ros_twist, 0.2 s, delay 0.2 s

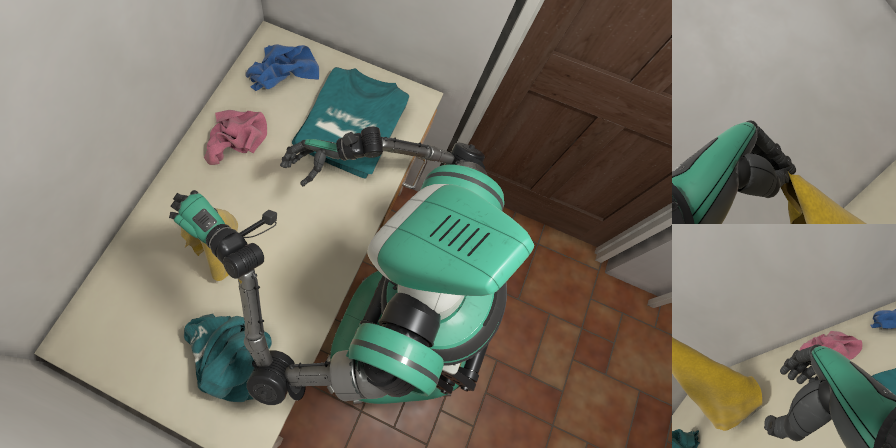R 477 -150 1012, 32 83 -47, 93 -35 1, 60, tips 15 9 125, 21 84 126, 4 84 125, -12 85 122, -28 87 109. L 604 89 1182, 65 -23 -73, -70 22 -68, 0, tips 10 -42 123, 21 -44 123, 1 -50 125, -12 -47 122, -28 -48 109. Base. Camera 142 349 2187, 14 -33 -93, -90 -43 2

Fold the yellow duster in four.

right_twist: {linear: {x: 0.000, y: -0.015, z: -0.045}, angular: {x: 0.56, y: -0.21, z: -0.18}}
right_gripper: {position: 0.060}
right_thumb: {thumb_x: 0.000, thumb_y: 0.000, thumb_z: 0.000}
right_index: {index_x: 0.000, index_y: 0.000, index_z: 0.000}
right_middle: {middle_x: 0.000, middle_y: 0.000, middle_z: 0.000}
right_ring: {ring_x: 0.000, ring_y: 0.000, ring_z: 0.000}
right_little: {little_x: 0.000, little_y: 0.000, little_z: 0.000}
left_twist: {linear: {x: -0.012, y: -0.073, z: 0.124}, angular: {x: -0.14, y: -0.35, z: -0.22}}
left_gripper: {position: 0.000}
left_thumb: {thumb_x: 0.000, thumb_y: 0.000, thumb_z: 0.000}
left_index: {index_x: 0.000, index_y: 0.000, index_z: 0.000}
left_middle: {middle_x: 0.000, middle_y: 0.000, middle_z: 0.000}
left_ring: {ring_x: 0.000, ring_y: 0.000, ring_z: 0.000}
left_little: {little_x: 0.000, little_y: 0.000, little_z: 0.000}
cmd_vel: {linear: {x: 0.000, y: 0.000}, angular: {z: 0.00}}
